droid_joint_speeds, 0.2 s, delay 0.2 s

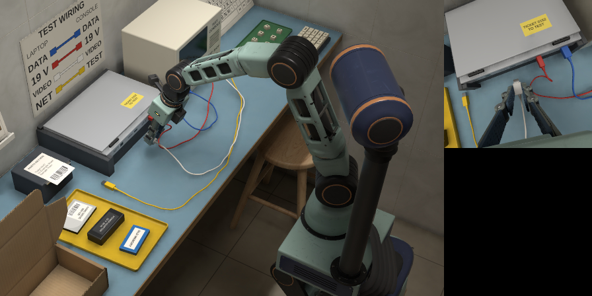R joints -22 19 -24 108 10 32 -2, 579 7 72, 37 -3 -93, -9 -100 0, 20. Torso joints 202. Base. Camera -295 1242 1412, 34 -65 -68, -87 -49 4

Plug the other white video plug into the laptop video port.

[0.11, 0.06, 0.06, -0.10, 0.09, 0.07, -0.15, 1.00, 0.000, 0.000, 0.000, 0.00]
